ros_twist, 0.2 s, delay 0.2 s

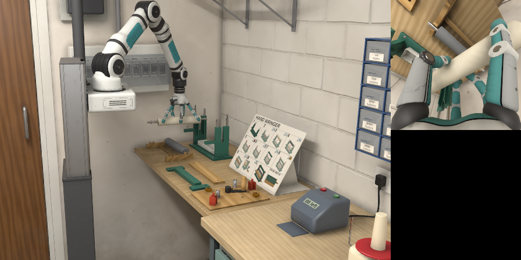R 454 341 1035, -1 0 -100, 0 100 0, 42, tips 0 -30 146, 95 -32 143, 16 24 146, -16 23 146, -100 -33 140. Base. Camera -76 -2045 1598, 24 94 -25, 97 -25 1

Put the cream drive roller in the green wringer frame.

twist: {linear: {x: 0.064, y: -0.005, z: 0.045}, angular: {x: 0.00, y: 0.01, z: 0.71}}
gripper: {position: 0.027}
thumb: {thumb_x: 0.000, thumb_y: 0.000, thumb_z: 0.000}
index: {index_x: 0.000, index_y: 0.000, index_z: 0.000}
middle: {middle_x: 0.000, middle_y: 0.000, middle_z: 0.000}
ring: {ring_x: 0.000, ring_y: 0.000, ring_z: 0.000}
little: {little_x: 0.000, little_y: 0.000, little_z: 0.000}
cmd_vel: {linear: {x: 0.000, y: 0.000}, angular: {z: 0.00}}
